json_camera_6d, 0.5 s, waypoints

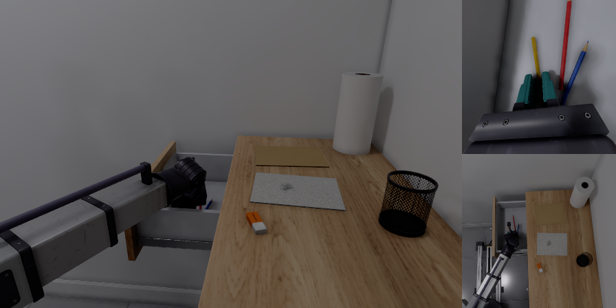R -129 154 928, -14 57 81, 97 -9 23, 15. Base. Camera 511, 1 -93 -37
{"arm": {"position": [-0.129, 0.154, 0.928], "rotation": [-0.205, -0.819, 0.536, 0.968, -0.090, 0.234], "gripper": 0.015}, "base": [0.000, 0.000, 0.000]}

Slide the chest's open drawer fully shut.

{"arm": {"position": [-0.129, 0.141, 0.923], "rotation": [-0.205, -0.818, 0.537, 0.968, -0.089, 0.234], "gripper": 0.021}, "base": [0.000, 0.000, 0.000]}
